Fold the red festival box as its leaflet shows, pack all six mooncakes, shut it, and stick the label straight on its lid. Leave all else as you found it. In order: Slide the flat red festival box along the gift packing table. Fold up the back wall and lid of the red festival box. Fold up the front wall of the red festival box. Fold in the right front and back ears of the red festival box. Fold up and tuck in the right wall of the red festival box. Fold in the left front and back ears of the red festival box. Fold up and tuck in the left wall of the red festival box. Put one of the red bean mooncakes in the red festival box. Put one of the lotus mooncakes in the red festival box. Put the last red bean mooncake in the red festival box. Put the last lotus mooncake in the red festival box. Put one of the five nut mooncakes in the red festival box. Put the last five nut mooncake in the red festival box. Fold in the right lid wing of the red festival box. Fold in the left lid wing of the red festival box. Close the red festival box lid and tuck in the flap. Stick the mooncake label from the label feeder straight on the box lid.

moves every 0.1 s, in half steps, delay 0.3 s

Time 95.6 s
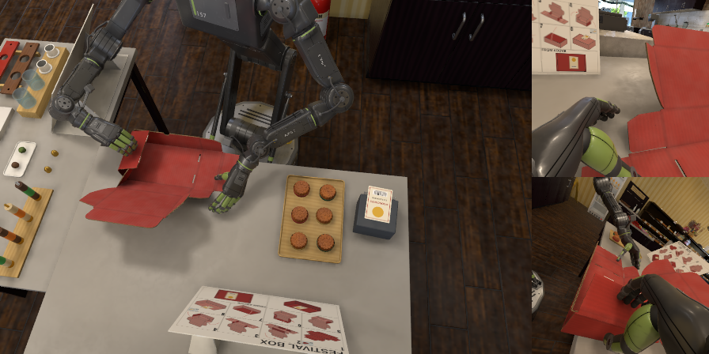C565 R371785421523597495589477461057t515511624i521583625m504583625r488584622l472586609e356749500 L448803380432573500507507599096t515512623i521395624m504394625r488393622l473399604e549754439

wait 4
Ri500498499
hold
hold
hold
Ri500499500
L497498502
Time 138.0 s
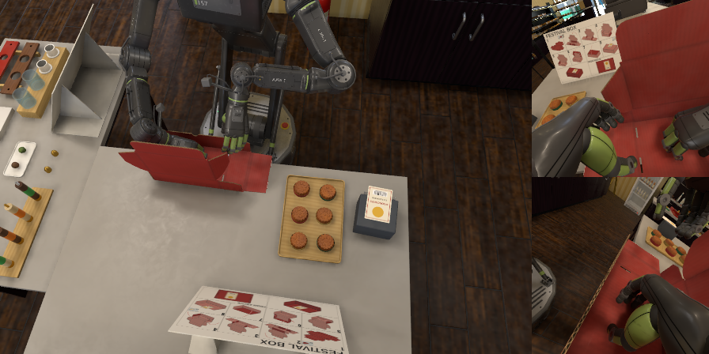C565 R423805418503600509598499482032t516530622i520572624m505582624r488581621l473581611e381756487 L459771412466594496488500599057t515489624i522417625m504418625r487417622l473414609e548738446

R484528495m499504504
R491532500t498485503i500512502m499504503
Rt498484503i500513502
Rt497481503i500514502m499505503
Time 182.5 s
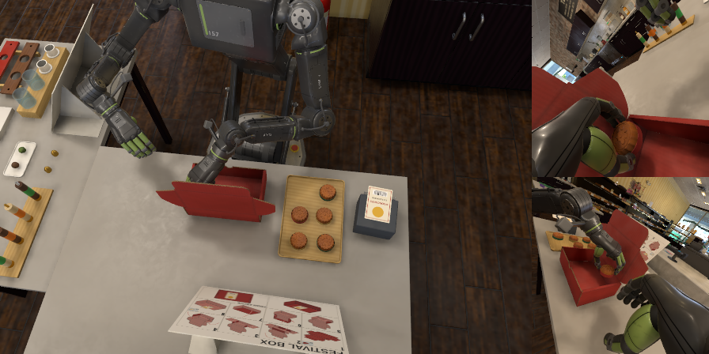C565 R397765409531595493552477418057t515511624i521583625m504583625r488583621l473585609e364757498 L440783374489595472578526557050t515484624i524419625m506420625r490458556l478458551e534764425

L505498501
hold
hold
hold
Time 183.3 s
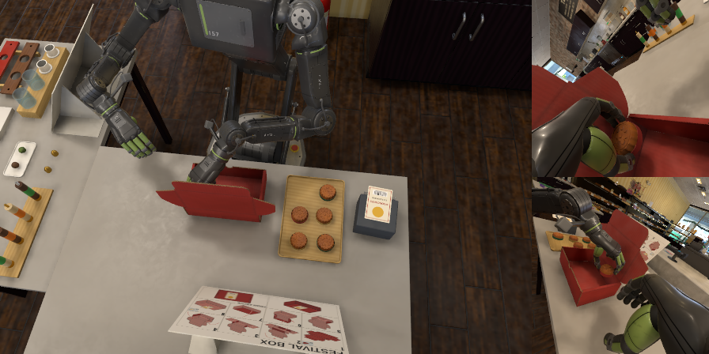C565 R397765409531595493552477418057t515511624i521583625m504583625r488583621l473585609e364757498 L441784374489595471578526557050t514484624i524419625m506420625r490457556l478458551e534764425

L501560502
L499544503t501487498i498507499m500506499
L501522502t501488499m500505500
Lt501491499i499505500m500503500
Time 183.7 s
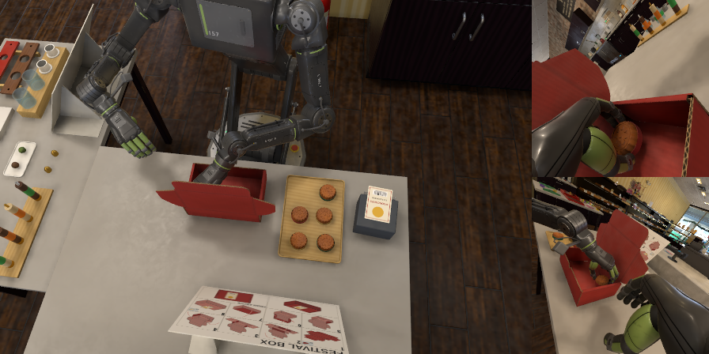C565 R397765409531595493552477418057t515511624i521583625m504583625r488583621l473585609e364757498 L440800374489595472578526557050t514484624i524419625m506420625r490457556l478458551e535767430

L503500501t500497500i500502500m500501500
Lt500501500i501499500m500499500
Lt500503500i501497500m500497500
hold
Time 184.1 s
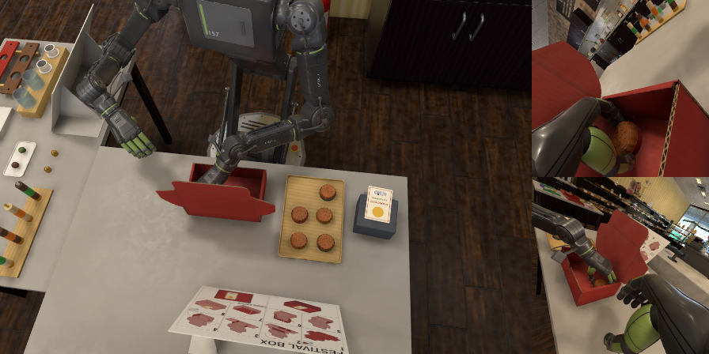C565 R397765409531595493552477418057t515511624i521583625m504583625r488583621l473585609e364757498 L440804374489595472578526557051t514485624i523418625m506419625r490457556l478458551e534768432

Li500499500
Lt500505500i500498500m500499500
Lt500506500i500499500
Lt500507500
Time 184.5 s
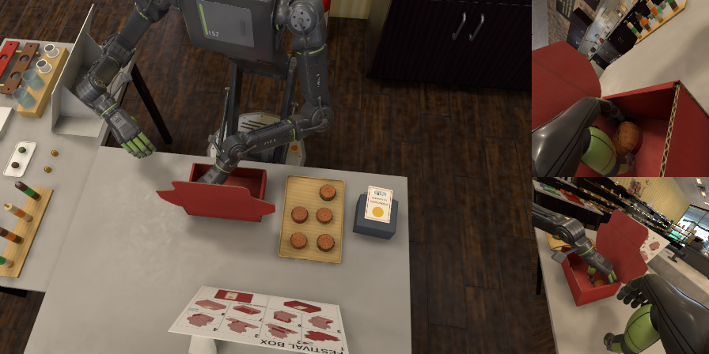C565 R397765409531595493552477418057t515511624i521583625m504583625r488583621l473585609e364757498 L440804374489595472578526557054t514485624i525415625m506416625r490457556l478458551e534768432

Lt500507500i500501500
Lt500507500
Lt501507500
Lt501507500
Lt501507500
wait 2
L504470502
L505436504t501513500i500495500m500495500r500501502l500501501
L506408503t500508500i499493500m500493500r500503503l501502503
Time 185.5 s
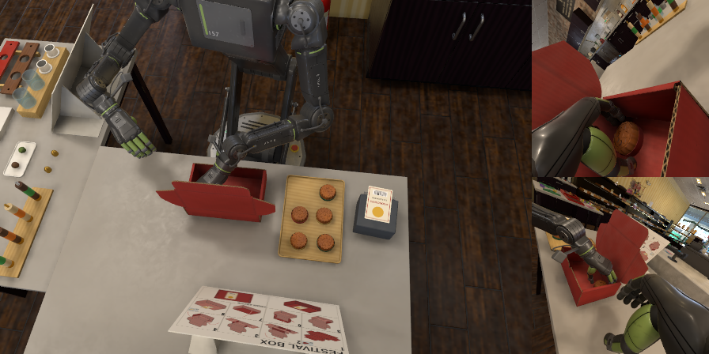C565 R397765409531595493552477418057t515511624i521583625m504583625r488583621l473585609e364757498 L440804374489595472578526557060t514490624i524415625m506415625r490457556l478458551e534768432

L513404506t500503500m500494500r500502506l501503504
L539418519497496502500t500498500r500501505l501501505
L569440531495490503500r500501504
L590460535495488503500m500499500r500501503l500500502e577494524
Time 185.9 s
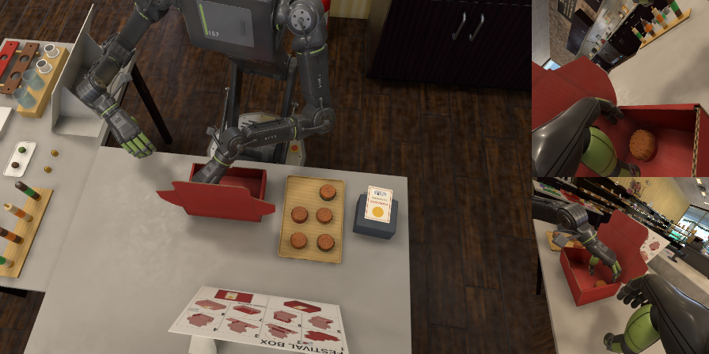C565 R397765409531595493552477418057t515511624i521583625m504583625r488583621l473585609e364757498 L441790374489595471578526557076t515501624i524410625m506410626r490459559l478460553e535766429

L597470531497488502500r500500502l500500502e586486528
L601476518500492500500r500500502
L602476503503496498500l500500502
L603476490507500496500r500500501
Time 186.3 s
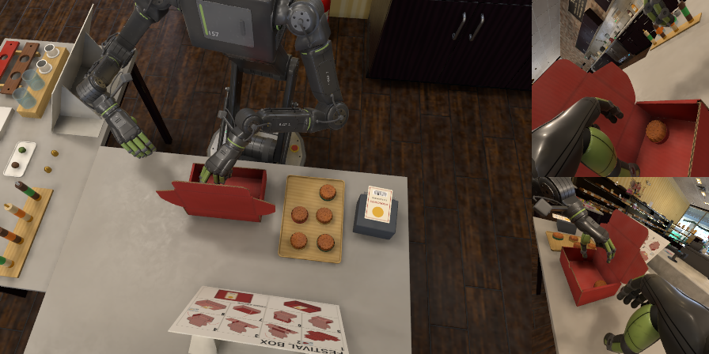C565 R397765409531595493552477418057t515511624i521583625m504583625r488583621l473585609e364757498 L456778380489594467573530562076t515499624i524408625m506408625r490461564l478461557e545765431

L599476484509502495500
L600478476509502495500l501500500
L598478473510504497500
L597478468511506496500
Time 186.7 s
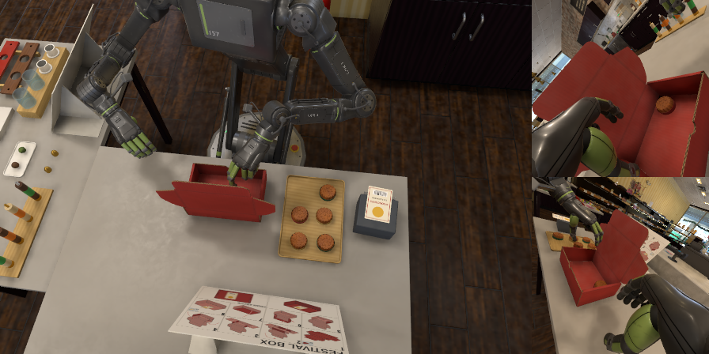C565 R397765409531595493552477418057t515511624i521583625m504583625r488583621l473585609e364757498 L478773380491595470572527564076t515499624i524408625m506408625r490460566l478461559e566756435

L595480465510506494500
L590484456509506492500
L585492448508506493500
L574502436503508494500
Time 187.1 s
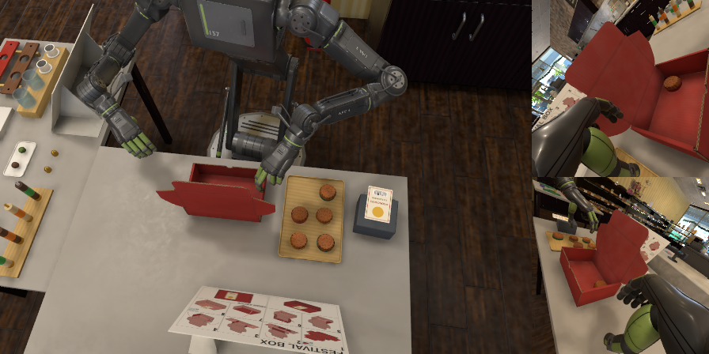C565 R397765409531595493552477418057t515511624i521583625m504583625r488583621l473585609e364757498 L499769373494597477575520563076t515499624i523408625m506408625r490460566l479461559e584737436

L557516427500508493500
L529534418496506493500
L503548417490506492500
L486556418488504491500
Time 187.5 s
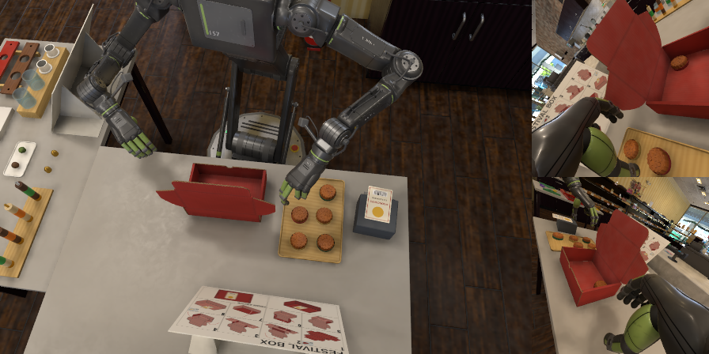C565 R397765409531595493552477418057t515511624i521583625m504583625r488583621l473585609e364757498 L516768361498598481579513560076t515499624i523408625m506408625r490460566l479461559e591723437

L481558423487504494500
L483562447490502494500
L491562473494502497500
L495538491
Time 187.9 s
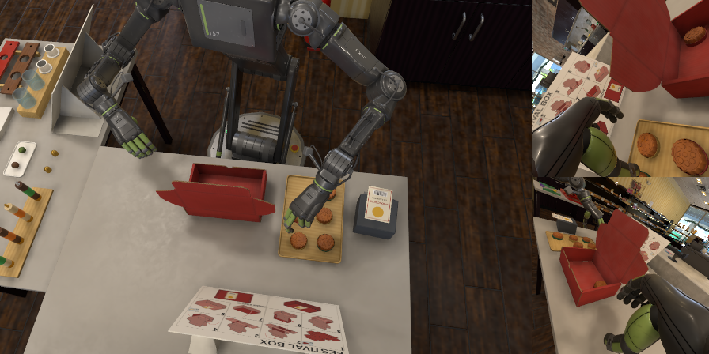C565 R397765409530595493552477418057t515511624i521583625m504583625r488583621l473585609e364757498 L517779343502597476582512556076t515499624i523408625m506408625r490460566l479461559e581734429

L498514501497500499500
L499498503
hold
hold
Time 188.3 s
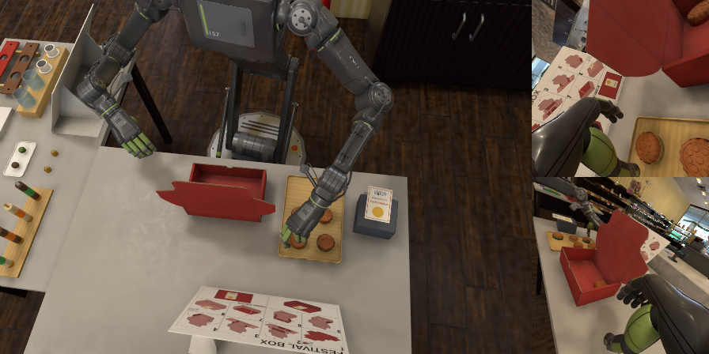C565 R397765409531595493552477418057t515511624i521583625m504583625r488583621l473585609e364757499 L515790337503596473583513554076t515499624i523408625m506408625r490460566l479461559e574741425

hold
hold
L497496502
hold
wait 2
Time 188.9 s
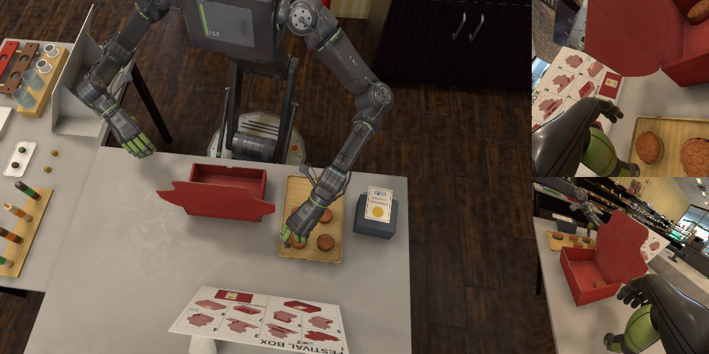C565 R397765409531595493552477418057t515511624i521583625m504583625r488583621l473585609e364757498 L515790337504596472583512554076t515499624i523408625m506408625r490460566l479461559e574741426

L502520503
L503540505
L503550505
L502546503500498500500
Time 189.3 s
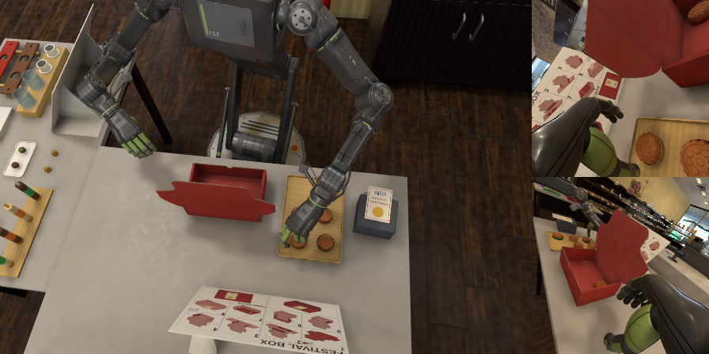C565 R397765409531595493552477418057t515511624i521583625m504583625r488583621l473585609e364757498 L515790337504596472583513554076t515499624i523408625m506408625r490460566l479461559e574741425

L502542503
L501532502
L499518503
hold
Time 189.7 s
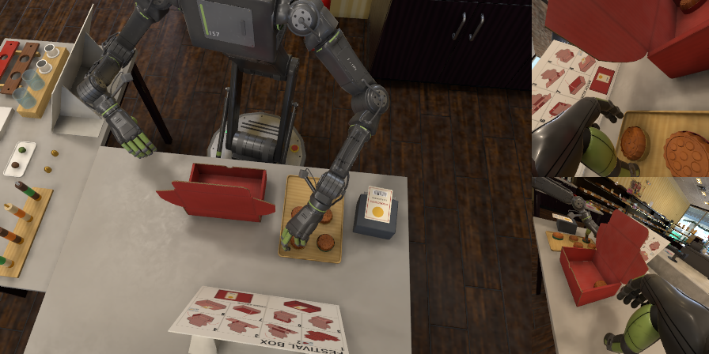C565 R397765409531595493552477418057t515511624i521583625m504583625r488583621l473585609e364757498 L516801338504596473583512555076t515499624i523408625m506408625r490460566l479461559e572745427

hold
Lt500499500
Lt500494501i500503501m500502500
Lt500497500i500503500m500503500
Lt500495500
Lt500491500i500504500m500504500r500499498l500500498
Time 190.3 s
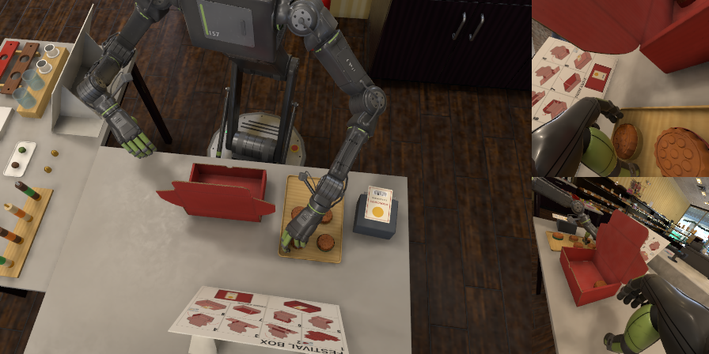C565 R397765409531595493552477418057t515511624i521583625m504583625r488583621l473585609e364757498 L516805338504596473583512555075t515499624i523408625m506408625r490460566l479461559e570746427

Lt500501500i500499500m500501500r500499500l500500501
Lt500501500i500499500r500500501l500500501
Lt500497500i500502500m500502500r500500501l500500501
Lt500490499i500506500m500505499r500500498l500500498
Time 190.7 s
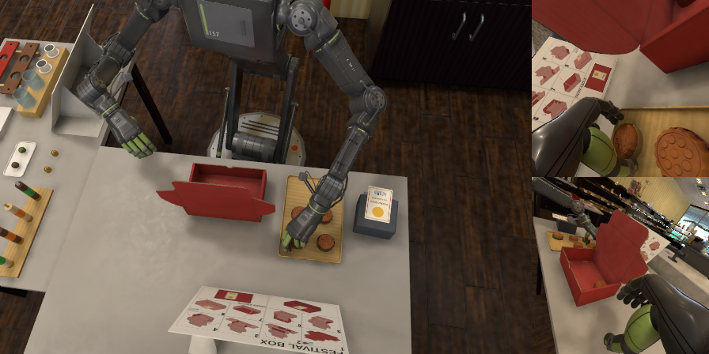C565 R397765409531595493552477418057t515511624i521583625m504583625r488583621l473585609e364757498 L516805338504596473583512555063t515490625i523413626m506412626r490460565l479461558e570746427

Lt500499500i500501500m500502500r500500499l501500500
Lt500494500i500503500m500505500r500500499l500500499
Lt500503500m500502500r500500502l500500501
Lt500499500i500504500m500505500
Li500499500m500501500r500500501
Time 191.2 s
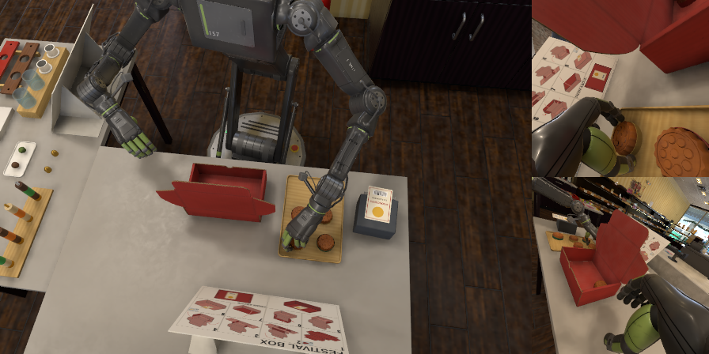C565 R397765409531595493552477418057t515511624i521583625m504583625r488583621l473585609e364757498 L516804338504596473583512555056t515486624i523416626m506415625r490460565l479461559e570746427

Lt500494500i500502500m500503500r500500499
Lt501488499i500504500m500504499r500500497l501500497
Lt501485498i500506500m500506499
Lt501487498m500507499r500500497
Lt501486498i499508499m500509499r500500497l501500497
hold
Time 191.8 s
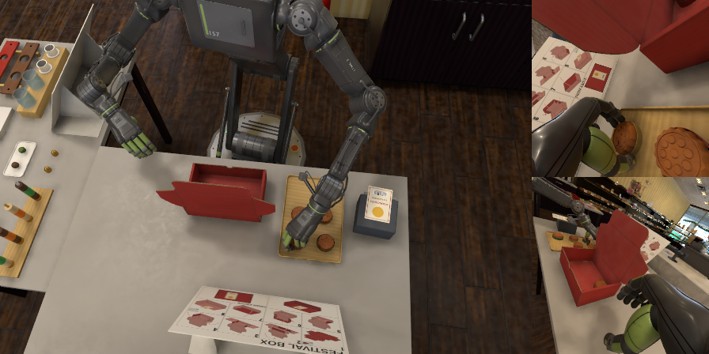C565 R397765409531595493552477418057t515511624i521583625m504583625r488583621l473585609e364757498 L516804338504596473583512555051t515484625i524418626m506419625r490460564l479461558e570746427

Lm500509498r500500497l500500498
Lt500486498m500508498r500500497l500500498
hold
L499494503r500499498l500499498
L499470503
L501444506
L507426519498496504500r499499499l500499499
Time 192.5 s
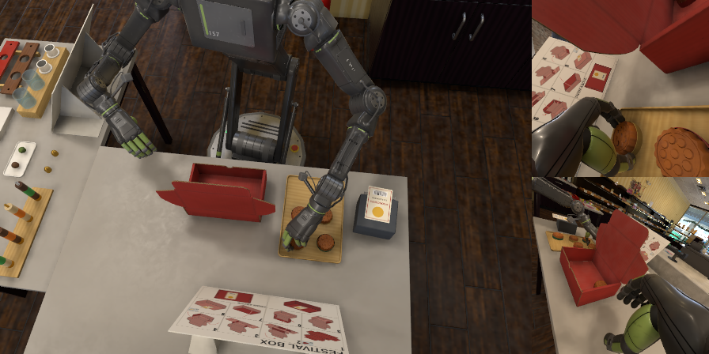C565 R397765409531595493552477418057t515511624i521583625m504583625r488583621l473585609e364757498 L516804338504596473583512555050t515484625i523419625m506420625r490460559l479461553e570746427

L510426541496492509500
L511442570493486516500
L502460591492484518500r500499499l500499499
L478468596495490515500
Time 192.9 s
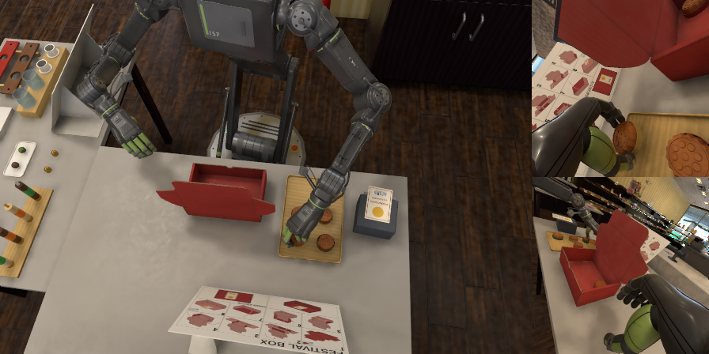C565 R397765409531595493552477418057t515511624i521583625m504583625r488583621l473585609e364757498 L516795339503596472582514556050t515484625i523419625m506420625r490459557l479460552e575743428

L454466587497500506500
L437466579499506498500
L428466570501510495500
L420468561502512492500
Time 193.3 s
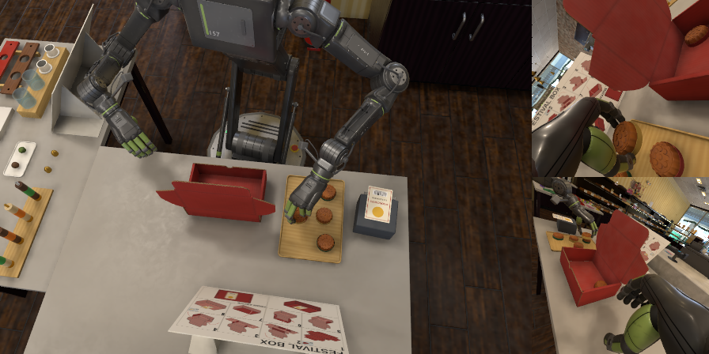C565 R398765409531595493552477418057t515511624i521583625m504583625r488583621l473585609e364757499 L516785356496594467574525562050t515484625i523419625m506420625r490458556l478458551e587737441

L415474552502512492500
L408480540501510495500
L401486525501508495500
L400496508501506497500
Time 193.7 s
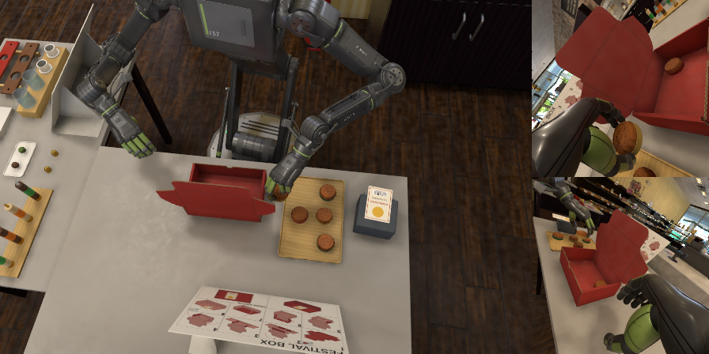C565 R397765409531595493552477418057t515511624i521583625m504583625r488583621l473585609e364757498 L501778370496594467578523557050t515484625i523419625m506420625r490458556l478458551e584742442

L396504493
L399510485500502500500
L404514482
L426526485
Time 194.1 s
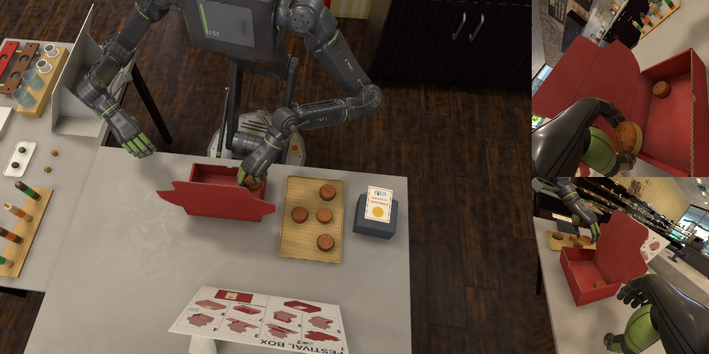C565 R397765409530595493552477418057t515511624i521583625m504583625r488583621l473585609e364757498 L480775376498595468583520553050t515484625i523419625m506420625r490458556l478458551e567754433

L454536492
L480526498
hold
hold
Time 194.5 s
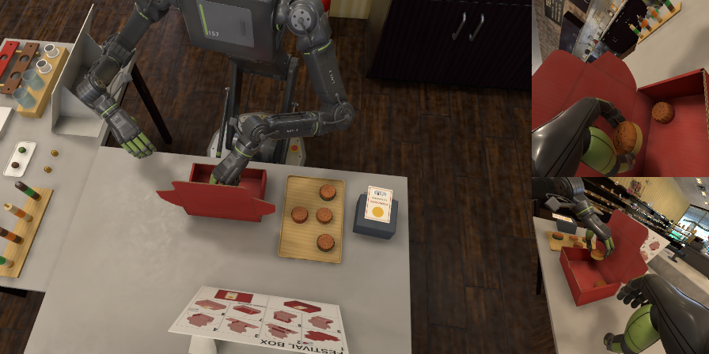C565 R397765409531595493552477418057t515511624i521583625m504583625r488583621l473585609e364757498 L460780372498595469583519552050t515484625i523419625m506420625r490458556l478458551e547761427

hold
hold
hold
L503498501
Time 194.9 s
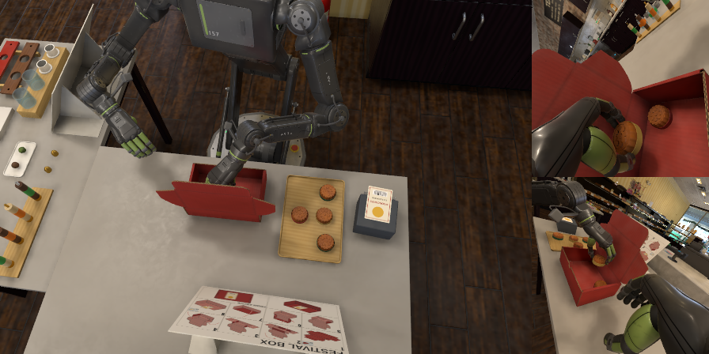C565 R397765409531595493552477418057t515511624i521583625m504583625r488583621l473585609e364757499 L457783372498595468583519552050t515484625i523419625m506420625r490458556l478458551e545763428

L504498500
hold
hold
hold
L503530501
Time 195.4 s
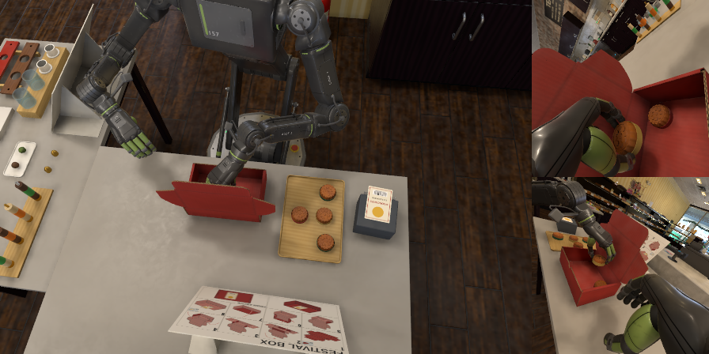C565 R397765409531595493552477418057t515511624i521583625m504583625r488583621l473585609e364757498 L457783372498595468583519552050t515484625i523419625m506420625r490458556l478458551e545763428

L503562501
L501576502
L500570500500498500500
L500560500
L500546500t500487498i500506500m500506499r500499500
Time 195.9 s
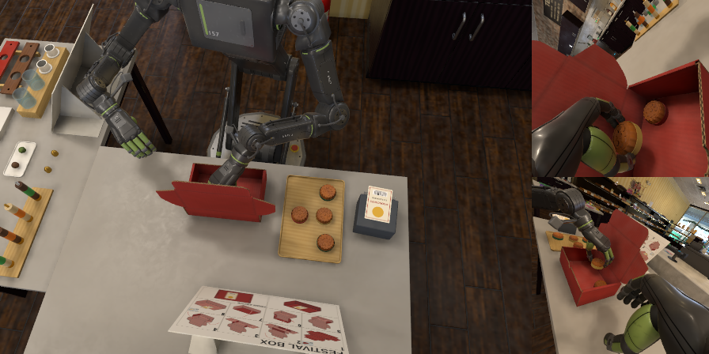C565 R397765409531595493552477418057t515511624i521583625m504583625r488583621l473585609e364757498 L457790371498595469583519552050t515484625i523419625m506420625r490458556l478458551e546764430

L503524501t500489498i500505499m500505499
Lt500492499i500503500m500504500
Lt501497500i500501500m500502500
L503500501t501502500i500499500m500499500r500501500
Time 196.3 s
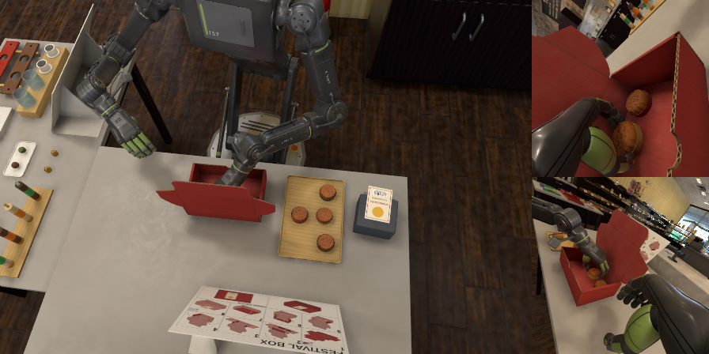C565 R397765409531595493552477418057t515511624i521583625m504583625r488583621l473585609e364757498 L457804371499595469583519553050t515484625i524419625m506420625r490458556l478458551e545767434

Lt501503500i499498500m500498500
Lt500503500
hold
Lt500505501i500497500m500498500
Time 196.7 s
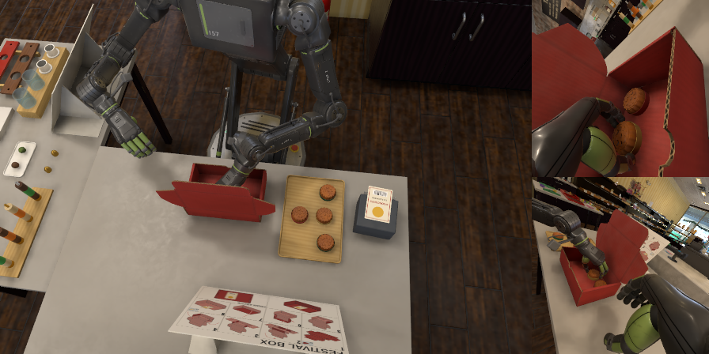C565 R397765409531595493552477418057t515511624i521583625m504583625r488583621l473585609e364757498 L457804371498595469583519553052t515485624i524417625m506418626r490457556l478458551e545767435

hold
Lt501505500i500499500
Lt501505500i500502500
Li500502500
Lt501505500
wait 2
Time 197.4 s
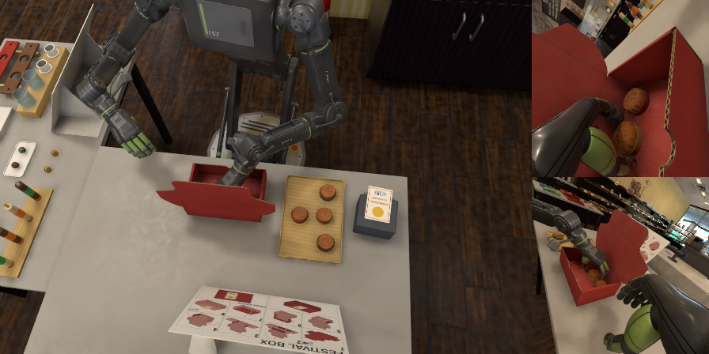C565 R397765409531595493552477418057t515511624i521583625m504583625r488583621l473585609e364757498 L457804371499595469583519553059t515489625i523415625m506415626r490458556l478458551e545767435

L504468502
L504434502t501512499i500494500m500494500r500501502l500501501
L503408501t500509500i500493500m500493500l501502505
L510406506t500504500r500501506l500501504
L541424515503502498500r500501504l501502504
L574450524504502495500m500499500l500501504
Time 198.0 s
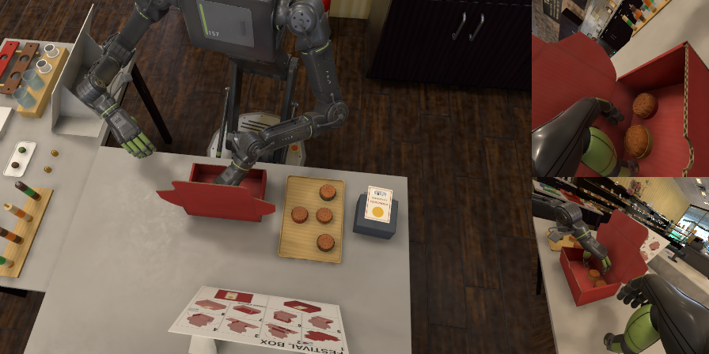C565 R397765409531595493552477418057t515511624i521583625m504583625r488583621l473585609e364757498 L458795371499595469583519553070t515497624i523412626m506412626r490459557l478459551e545766433

L593476529505502493500r500500502l501501504
L600490527505500493500r500500502
L603498518r500500502
L602502508502498496500r500500502l500500501
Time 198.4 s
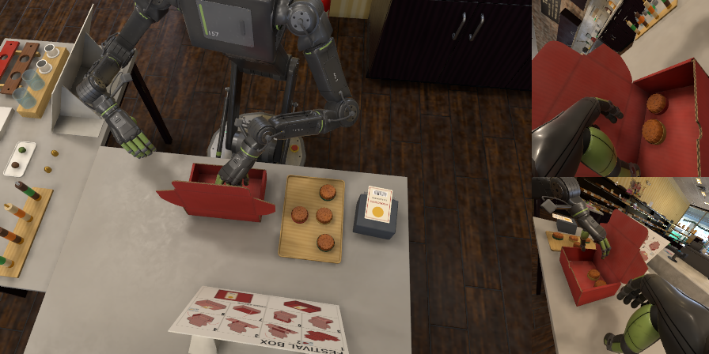C565 R397765409531595493552477418057t515511624i521583625m504583625r488583621l473585609e364757498 L468781374500595470583516553076t515499625i523409625m506408626r490460562l478461557e553761430

L600508492501498495500r500500502
L596510478500496496500
L594510466499494498500
L589510455499494498500
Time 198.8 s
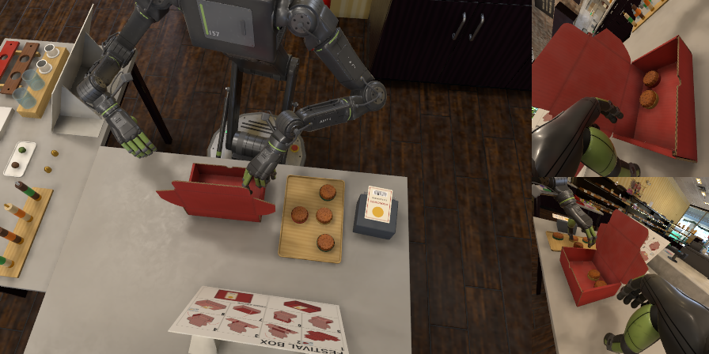C565 R397765409531595493552477418057t515511624i521583625m504583625r488583621l473585609e364757498 L493782377505596472584512554076t515499625i523409625m506408626r490460565l479461559e577748438

L580504439497492499500
L565502432497492499500
L542520445497494499500
L521538469
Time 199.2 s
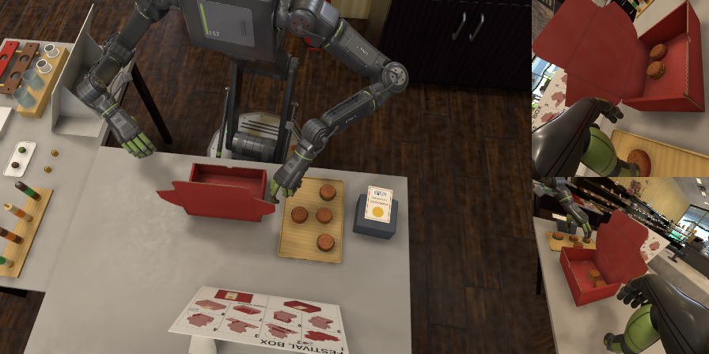C565 R397765409531595493552477418057t515511624i521583625m504583625r488583621l473585609e364757498 L510784369507596472582511557076t515499625i523409625m506408626r490460566l479461560e586738441

L507530489
hold
hold
L499498503
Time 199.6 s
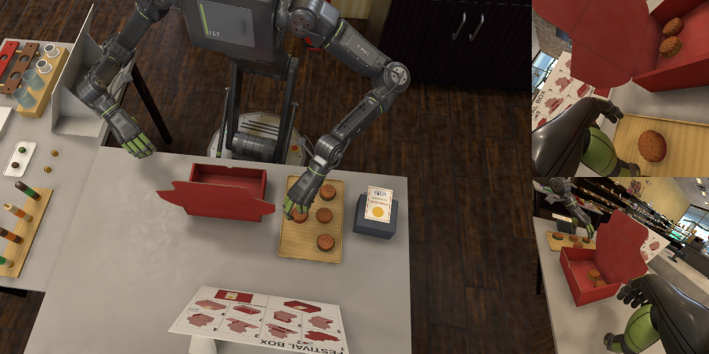C565 R397765409531595493552477418057t515511624i521583625m504583625r488583621l473585609e364757498 L518789358508595471580512559076t515499625i523409625m506408626r490460566l479461560e587736440

L499502503
L499520503500498500500
L499540505
L499548505
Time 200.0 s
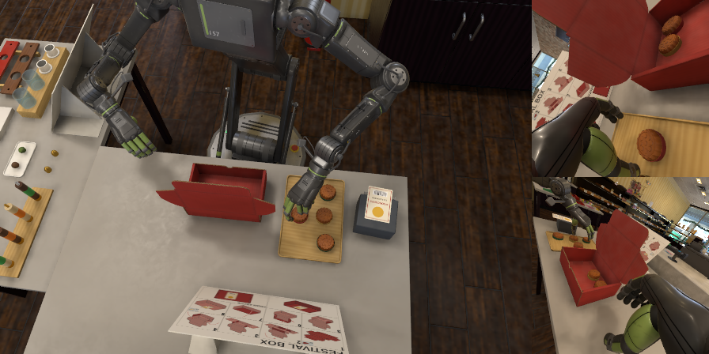C565 R397765409531595493552477418057t515511624i521583625m504583625r488583621l473585609e364757498 L518790358508595470580512559076t515499625i523409625m506408626r490460566l479461560e586737440

L499546505
L498540504497500499500
L499534503
L501518502
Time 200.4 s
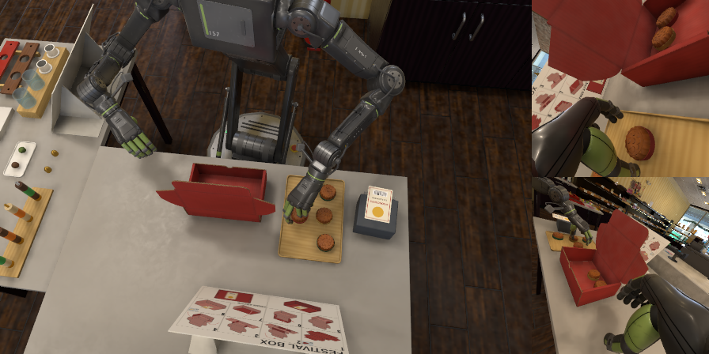C565 R397765409531595493552477418057t515511624i521583625m504583625r488583621l473585609e364757498 L518798359508595471579511560076t515499625i523409625m506408626r490460566l479461560e585740441

L499504503
hold
Lt500496500i500503500m500503500
Li500502500m500502500
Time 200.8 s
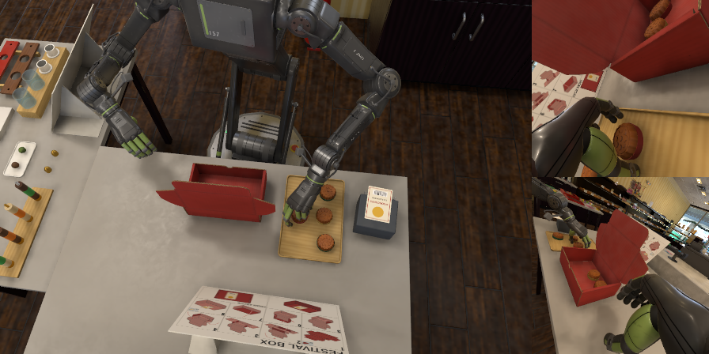C565 R397765409531595493552477418057t515511624i521583625m504583625r488583621l473585609e364757498 L518804359509595470579512560076t515499624i523409625m506408626r490460566l479461560e583744442

Lt501490500i500504500m500505499r500499498l500499498
Lt501485500i500507500m500508499r500500497l501500497
Lt501500500i501500500m500500501r500500501l500500501
L501498502t500499500i500501500m500501500l500500502
Lt500505500m500499500l500500502
Lt500498500i500501500m500502500
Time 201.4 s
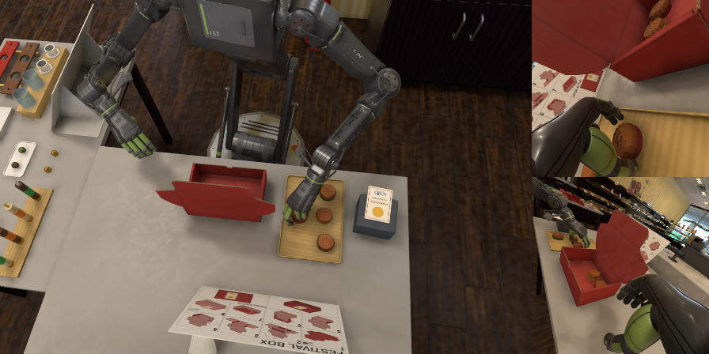C565 R397765409531595493552477418057t515511624i521583625m504583625r488583621l473585609e364757498 L518805360509595470579511560062t515490624i523414625m506414625r490459564l479461558e582744442

Lt500493500i500503500m500503500r500500499l500500499
Lt501487499i500505500m500506499r500500497l501500497
Lt501485499i500507500m500507499
Lt500491499r500500497l501499497
Lt500490498i499507499m500507499r500500497
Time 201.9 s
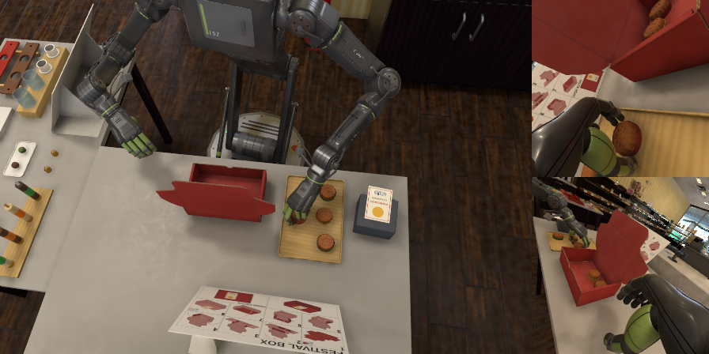C565 R397765409531595493552477418057t515511624i521583625m504583625r488583621l473585609e364757498 L518805360509595470579512560058t515488625i523415626m506415625r490460566l479461560e583744442

Lt501487498i499509499m500509499l500500498
Lr500500497l500500498
Lt501485498l500500498
Lr500499497l500499498
hold
Lr499499498l500499498
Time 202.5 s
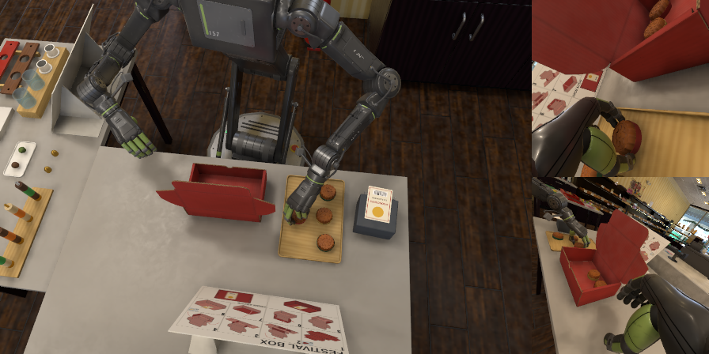C565 R397765409531595493552477418057t515511624i521583625m504583625r488583621l473585609e364757498 L518805360509595470579512560050t515484624i524419625m506419625r491460560l479460554e583744442

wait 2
Lr500499499l500499499
hold
L498496501
hold
L499498503
L499498503
L499492503
L499470503
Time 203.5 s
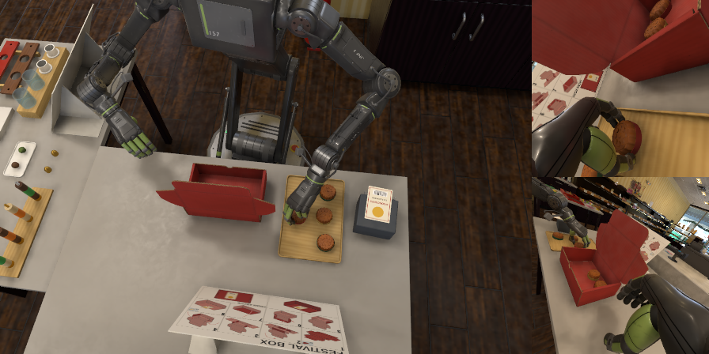C565 R397765409531595493552477418057t515511624i521583625m504583625r488583621l473585609e364757498 L518805360509595470579512560050t515484624i524419625m506419625r490458556l478458551e582744442

L498446504
L487430510503500501500
L473426518504502502500
L449436528505506504500
L429450537509508507500
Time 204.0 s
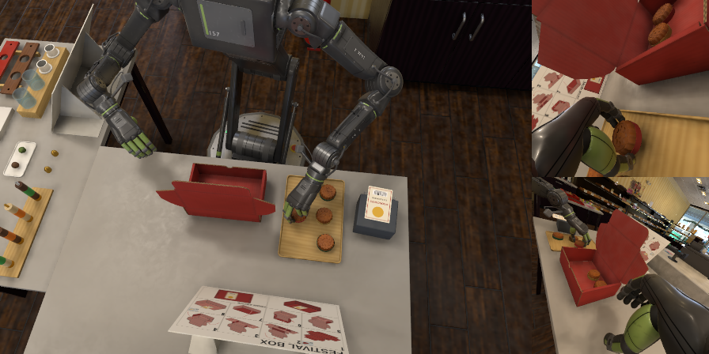C565 R397765409531595493552477418057t515511624i521583625m504583625r488583621l473585609e364757498 L518799360509595470579512560050t515484624i524419625m506419625r490458556l478458551e584742442

L420462542510508506500
L419464543507504505500
L415470541504494500500
L413474533501484497500
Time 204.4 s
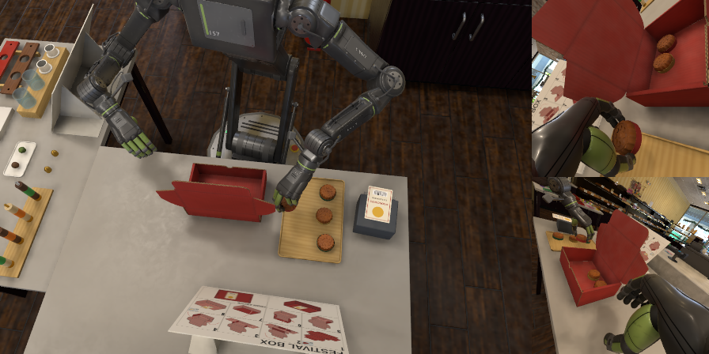C565 R397765409530595493552477418057t515511624i521583625m504583625r488583621l473585609e364757498 L507786365505596473581512557050t515484624i524419625m506419625r490458556l478458551e583740439

L408480510492490498500
L410490488484500500500
L432514482486504499500
L458530488491504501500
